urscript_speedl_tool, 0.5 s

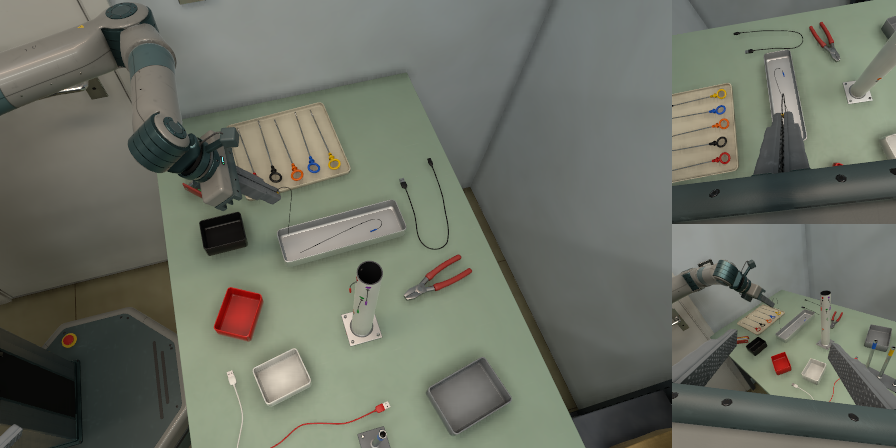R -287 580 10, 39 41 82, 79 31 -53, 128. L -124 807 502, 56 82 15, 26 0 -96, 2. Camera 1063, 0 88 48, 100 0 0

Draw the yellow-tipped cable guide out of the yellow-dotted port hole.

speedl(in_tool([0.000, 0.000, 0.000, 0.00, 0.00, 0.00]), a=5) # right
rq_move(0) # right
speedl(in_tool([0.000, 0.000, 0.001, 0.01, 0.00, -0.01]), a=5) # left
rq_move(254) # left
